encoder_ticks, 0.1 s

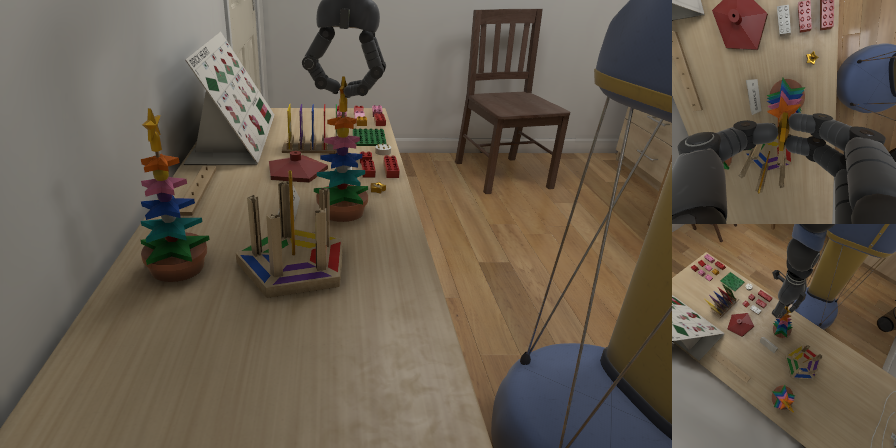R joints 117 40 -120 120 -70 8 10, 673 -213 996, 4 -3 -100, -92 39 -5, 10, tips 0 -19 158, 15 15 160, -15 13 161. Torso joints 706. Camera 915 713 1245, -21 -85 -49, -97 24 0
3376,2499,677,3412,1250,2144,2160,10,0,-19,158,15,15,160,-15,13,161,706

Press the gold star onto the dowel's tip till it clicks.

3375,2499,677,3413,1251,2144,2161,20,0,-26,158,15,23,160,-15,22,161,706
